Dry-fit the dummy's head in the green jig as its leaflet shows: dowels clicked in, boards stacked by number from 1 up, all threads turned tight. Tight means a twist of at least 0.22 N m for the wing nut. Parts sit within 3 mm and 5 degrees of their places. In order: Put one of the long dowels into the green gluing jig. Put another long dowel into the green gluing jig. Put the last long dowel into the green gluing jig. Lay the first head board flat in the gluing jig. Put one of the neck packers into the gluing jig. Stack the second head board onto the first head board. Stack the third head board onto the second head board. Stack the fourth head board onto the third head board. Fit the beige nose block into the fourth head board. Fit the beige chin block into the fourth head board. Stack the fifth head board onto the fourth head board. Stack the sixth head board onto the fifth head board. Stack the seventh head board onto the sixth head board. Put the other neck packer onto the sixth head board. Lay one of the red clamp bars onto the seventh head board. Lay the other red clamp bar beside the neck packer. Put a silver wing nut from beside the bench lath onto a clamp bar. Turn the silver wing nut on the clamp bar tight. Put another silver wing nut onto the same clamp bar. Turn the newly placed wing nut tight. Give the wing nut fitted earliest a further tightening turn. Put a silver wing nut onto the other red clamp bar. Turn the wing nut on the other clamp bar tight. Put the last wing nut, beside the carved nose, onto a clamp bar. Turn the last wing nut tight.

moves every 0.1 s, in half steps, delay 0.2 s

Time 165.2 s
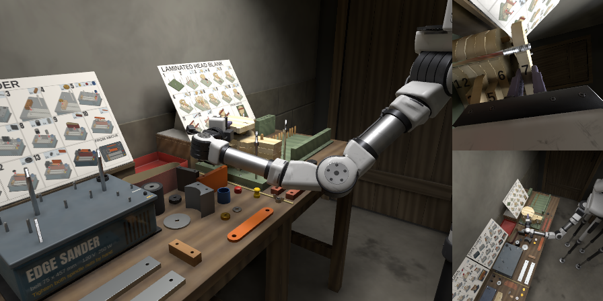C519 R501563511533500594501400500017e565573422

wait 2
R500506500503500499500
R498512499
R500516500
R500514500
R500510500
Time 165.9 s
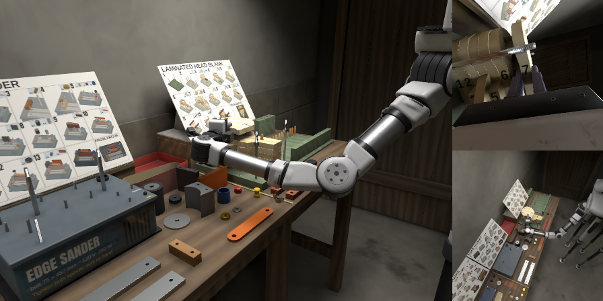C519 R501564511533499594500400499017e565573422

R500504500
hold
hold
R500500500500500500510
R500500500500500500506
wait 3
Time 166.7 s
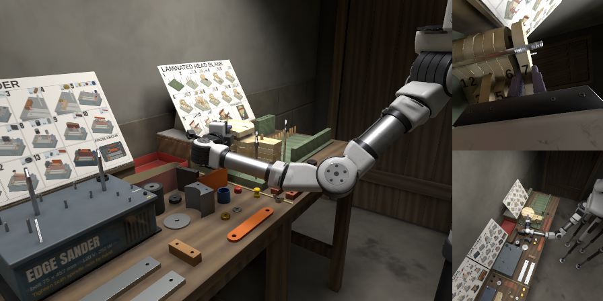C519 R501566511533500594500400500017e565573422

hold
R499498497495500502505
R497494492484500506500
R495490487476500509508
R494492484473498510500
